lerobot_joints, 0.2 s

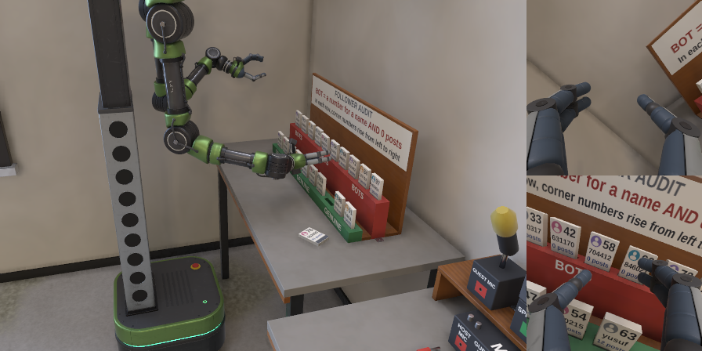R joints 27 -4 87 76 -73 -22, 598 -279 170, 99 16 1, 15 -90 41, 65, tips 0 -41 145, 12 41 147, -12 41 147. L joints 40 -5 125 60 -90 -8, 547 359 376, 99 -9 6, -2 -67 -74, 65, tips 0 42 145, 12 -41 147, -12 -41 147. Torso joints 712. Base. Camera -63 -1709 824, 26 87 -43, 96 -28 1
{"right_j1.pos": 27.3, "right_j2.pos": -4.2, "right_j3.pos": 87.2, "right_j4.pos": 76.5, "right_j5.pos": -73.0, "right_j6.pos": -22.0, "right_grip.pos": 52, "right_thumb_x.pos": 0.0, "right_thumb_y.pos": -41.4, "right_thumb_z.pos": 145.3, "right_index_x.pos": 11.5, "right_index_y.pos": 40.9, "right_index_z.pos": 146.8, "right_middle_x.pos": -11.5, "right_middle_y.pos": 40.8, "right_middle_z.pos": 146.7, "left_j1.pos": 40.2, "left_j2.pos": -4.8, "left_j3.pos": 125.0, "left_j4.pos": 60.3, "left_j5.pos": -90.3, "left_j6.pos": -8.3, "left_grip.pos": 52, "left_thumb_x.pos": 0.0, "left_thumb_y.pos": 41.6, "left_thumb_z.pos": 145.1, "left_index_x.pos": 11.5, "left_index_y.pos": -40.8, "left_index_z.pos": 146.6, "left_middle_x.pos": -11.5, "left_middle_y.pos": -40.7, "left_middle_z.pos": 146.7, "t1.pos": 711.6, "forward.pos": 0.0, "left.pos": 0.0, "turn_left.pos": 0.0}

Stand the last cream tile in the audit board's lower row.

{"right_j1.pos": 36.5, "right_j2.pos": -1.3, "right_j3.pos": 90.1, "right_j4.pos": 56.7, "right_j5.pos": -87.9, "right_j6.pos": -33.5, "right_grip.pos": 52, "right_thumb_x.pos": 0.0, "right_thumb_y.pos": -40.9, "right_thumb_z.pos": 145.3, "right_index_x.pos": 11.5, "right_index_y.pos": 41.7, "right_index_z.pos": 146.8, "right_middle_x.pos": -11.5, "right_middle_y.pos": 41.5, "right_middle_z.pos": 146.7, "left_j1.pos": 40.1, "left_j2.pos": -4.8, "left_j3.pos": 124.9, "left_j4.pos": 60.3, "left_j5.pos": -90.2, "left_j6.pos": -8.2, "left_grip.pos": 52, "left_thumb_x.pos": 0.0, "left_thumb_y.pos": 41.1, "left_thumb_z.pos": 145.1, "left_index_x.pos": 11.5, "left_index_y.pos": -41.5, "left_index_z.pos": 146.6, "left_middle_x.pos": -11.5, "left_middle_y.pos": -41.4, "left_middle_z.pos": 146.7, "t1.pos": 711.6, "forward.pos": 0.0, "left.pos": -0.1, "turn_left.pos": 0.0}
